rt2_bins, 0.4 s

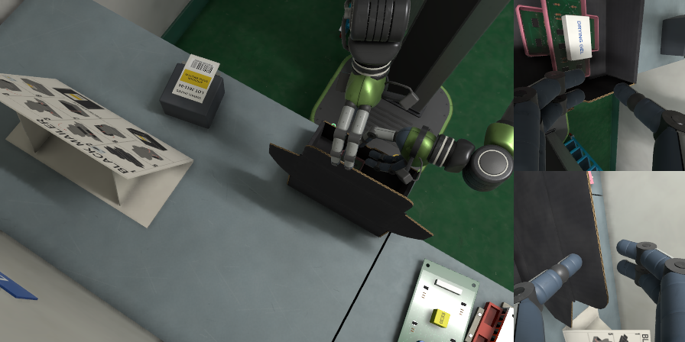R 604 -34 1102, 78 24 -58, 61 -7 79, 36, tips 0 -27 145, 12 26 147, -12 26 146. L 487 2 915, 14 -64 -75, -11 -77 63, 29, tips 0 24 145, 12 -23 147, -12 -22 147. Base. Camera 917 -32 1812, -28 -16 -95, -52 85 1

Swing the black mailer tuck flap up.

0 130 128 129 127 127 130 183 128 128 128 128 128 128 128 128 128 128 128 128 128 128 128 196 128 128 128 128 128 128 128 128 128 128 128 128
